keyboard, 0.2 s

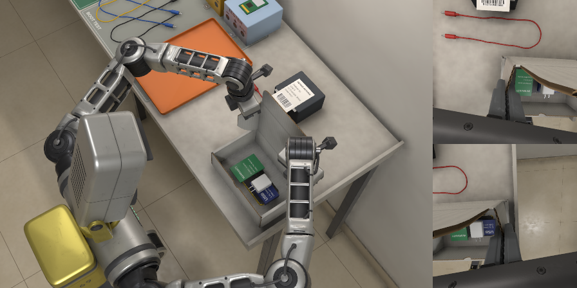R 214 1251 577, 14 98 13, 69 0 -73, 2. L 82 1251 775, 17 98 8, 41 0 -91, 2. Base. Camera 1450, 0 88 48, 100 0 0

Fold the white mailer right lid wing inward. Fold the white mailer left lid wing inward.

R> a7 f2 w1 i2 e8 l2 x2 L> a2 f2 s7 i1 q8 l2 x2
